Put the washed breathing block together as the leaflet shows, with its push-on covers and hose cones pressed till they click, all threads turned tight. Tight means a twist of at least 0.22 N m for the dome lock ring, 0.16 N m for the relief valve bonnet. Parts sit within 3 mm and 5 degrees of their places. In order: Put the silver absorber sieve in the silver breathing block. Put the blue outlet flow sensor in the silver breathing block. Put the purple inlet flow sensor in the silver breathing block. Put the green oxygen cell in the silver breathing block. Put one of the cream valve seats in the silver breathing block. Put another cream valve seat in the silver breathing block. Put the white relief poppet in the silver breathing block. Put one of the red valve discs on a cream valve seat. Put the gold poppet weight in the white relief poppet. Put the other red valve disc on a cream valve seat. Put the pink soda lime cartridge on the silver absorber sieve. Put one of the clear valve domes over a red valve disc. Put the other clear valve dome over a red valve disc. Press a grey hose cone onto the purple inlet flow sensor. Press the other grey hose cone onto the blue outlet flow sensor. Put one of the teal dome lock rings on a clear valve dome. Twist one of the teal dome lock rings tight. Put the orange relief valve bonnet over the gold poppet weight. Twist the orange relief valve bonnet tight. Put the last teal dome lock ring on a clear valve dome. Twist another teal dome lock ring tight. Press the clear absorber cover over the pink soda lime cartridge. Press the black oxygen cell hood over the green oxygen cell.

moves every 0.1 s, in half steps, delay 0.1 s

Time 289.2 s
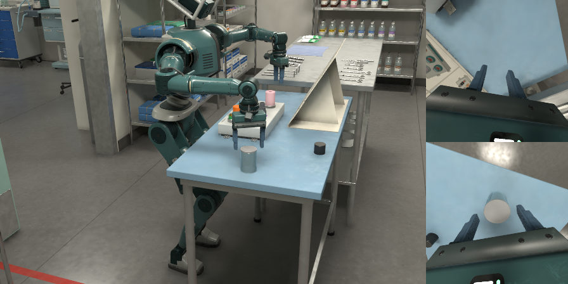C523 R527661621500600499401500486083e458606646 L581656822500600500461500592043e550604890

R500542500500500498489
R500534500
R500522500500500500500
R500512500
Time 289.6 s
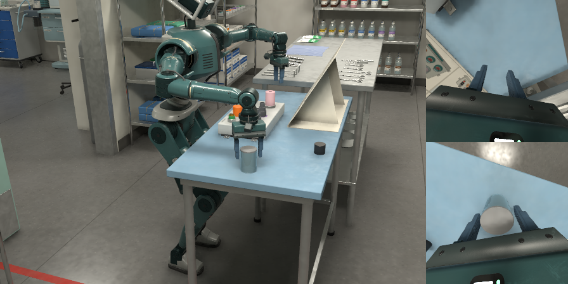C523 R527669620501600499401501486072e458608646 L581656822500600500461500592043e550604890

hold
R500502500
R500500500500500500475
hold
hold
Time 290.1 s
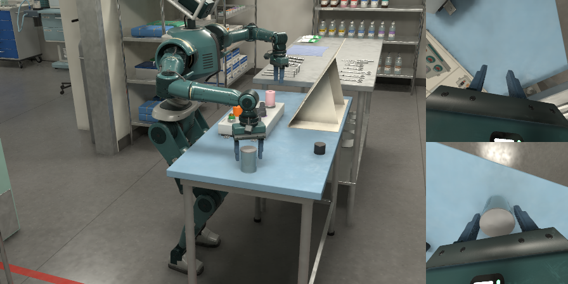C523 R527671620501600499401501486071e458609646 L581656822500600500461500592043e550604890

hold
hold
hold
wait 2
R502484508500498500500
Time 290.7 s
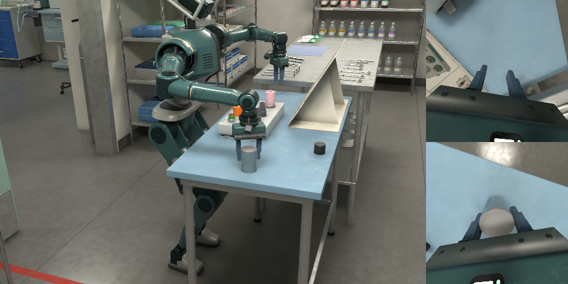C523 R527671620501600499401501486058e458609646 L581656822500600500461500592043e550604890

R505468520500492500500
R512458545500464500500
R519454569500434500500
R522452585500416500500e506484498
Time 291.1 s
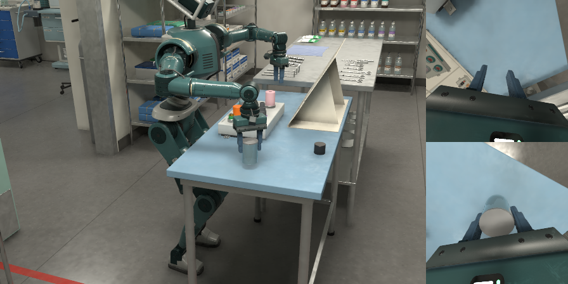C523 R529664628501600499406501467058e457607646 L581656822500600500461500592043e550604890

R524452591502410500500e514482499
R525456595502408502500
R525460599502408502500
R525462599502408500500
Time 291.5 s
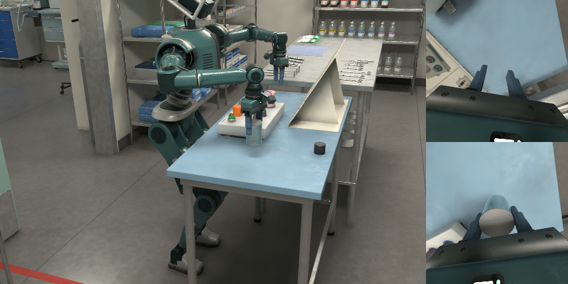C523 R535654648501600499448500415058e460604646 L581656822500600500461500592043e550604890

R525464599502408500500
R525464599502408500500
R525466601502406500500e558484511
R525468601502408500500
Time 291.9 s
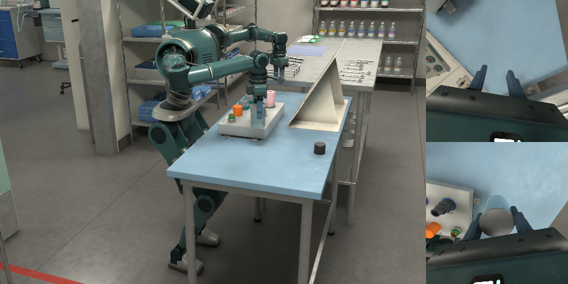C523 R540646670500600500517500401058e469603647 L581656822500600500461500592043e550604890

R525468601500408500500
R525470601500408500500
R527472603502408500500
R527474603502408500500
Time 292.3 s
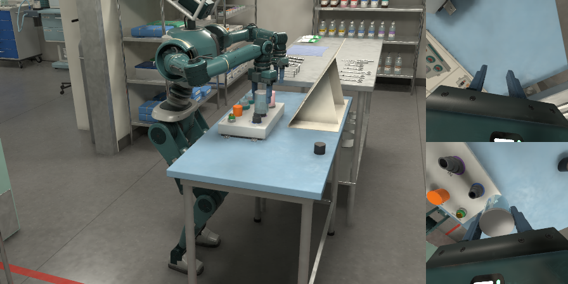C523 R546639692500600499577500436058e485599651 L581656822500600500461500592043e550605890

R525474603502406500500
R525476603500408500500e578480550
R525480603500408500500e571464556
R525482603502408500500e567464561
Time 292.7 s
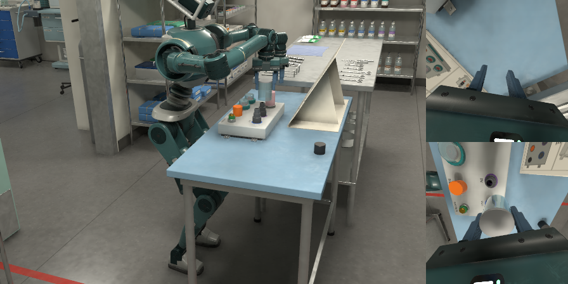C523 R552634715500600499600500502058e502596660 L581656822500600500461500592043e550604890

R527484603502408500500e567482567
R527490603502408498500e564492573
R525496603502408498500
R523502597502414498500
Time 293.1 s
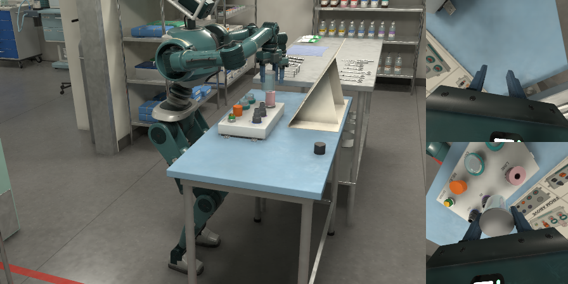C523 R558631738500600500574500567058e517591675 L581657822500600500461500592043e550605890

R520508585502426500500
R515516563500456500500
R510520543500484498500
R505520520
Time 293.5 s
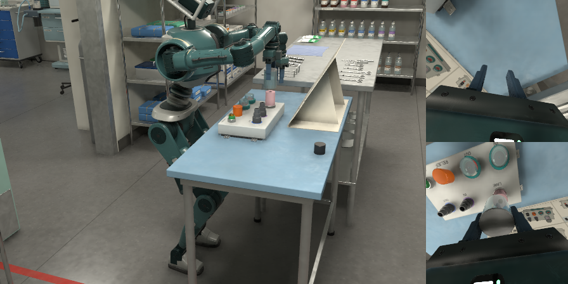C523 R563633754500600499538500592058e527592690 L581656822500600500461500592043e550605890

R502520506
R500514500
R498506498
hold
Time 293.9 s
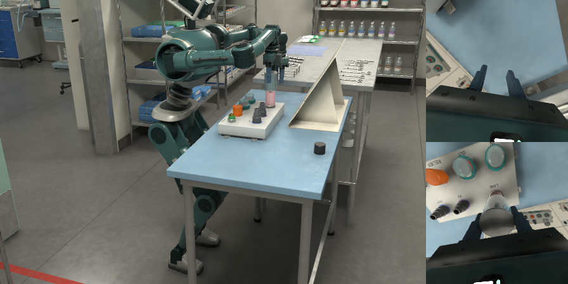C523 R563637756501600500538500593058e528594692 L581656822500600500461500592043e550605890

R500500500
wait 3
R500504498
R500512498
R500530500
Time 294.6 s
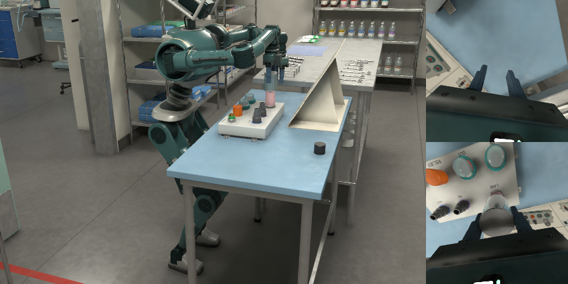C523 R563637756501600500538500593058e528594692 L581656822500600500461500592043e550605890

R500544500
R500552500
R500550500
R500538500
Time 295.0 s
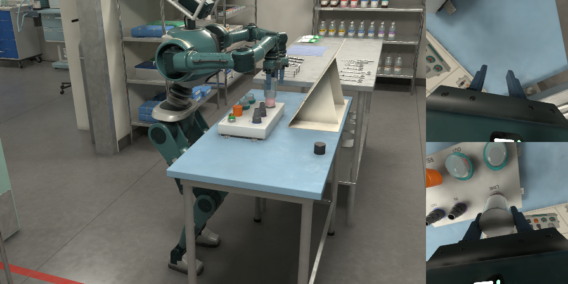C523 R563646756500600500538500592058e528599691 L581656822500600500461500592043e550605890

R500526500
R500514500
R500506500
hold
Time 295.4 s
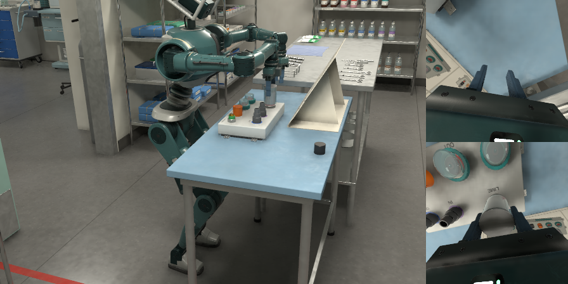C523 R563652756501600500538500592058e528602691 L581656822500600500461500592043e550605890

hold
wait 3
R500502500
R500506498
R498508498
